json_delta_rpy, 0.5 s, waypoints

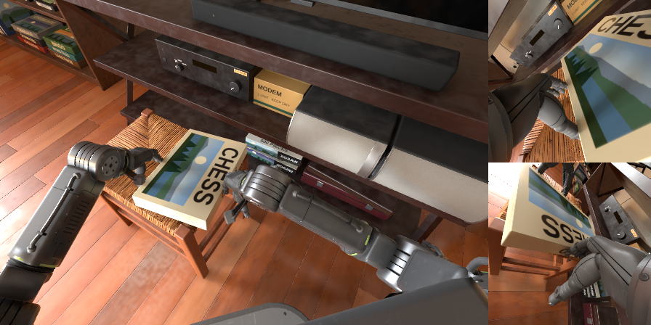R 437 -73 347, 0 -1 -100, 95 32 0, 78, tips 13 -11 103, 23 73 107, 1 87 105, -11 90 102, -24 88 86. L 566 136 348, 0 0 -100, -87 49 0, 81, tips 10 8 104, 18 -91 104, 3 -90 105, -11 -90 102, -24 -88 86. Camera 125 -17 916, 59 -14 -80, -24 -97 0

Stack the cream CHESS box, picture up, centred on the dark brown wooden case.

{"right": {"position": {"x": -48.7, "y": 1.4, "z": -18.5}, "rotation": {"roll": 0.3, "pitch": 0.4, "yaw": 0.5}, "grip": 1.00, "thumb": {"thumb_x": -0.1, "thumb_y": 0.2, "thumb_z": 0.1}, "index": {"index_x": 6.1, "index_y": 22.6, "index_z": -6.2}, "middle": {"middle_x": 3.3, "middle_y": 4.5, "middle_z": -0.4}}, "left": {"position": {"x": -15.5, "y": -32.2, "z": -19.2}, "rotation": {"roll": -0.4, "pitch": 0.1, "yaw": -12.7}, "thumb": {"thumb_x": 5.9, "thumb_y": -1.7, "thumb_z": 0.0}, "index": {"index_x": 6.5, "index_y": -1.9, "index_z": -1.0}, "middle": {"middle_x": 0.0, "middle_y": 0.1, "middle_z": 0.0}}}
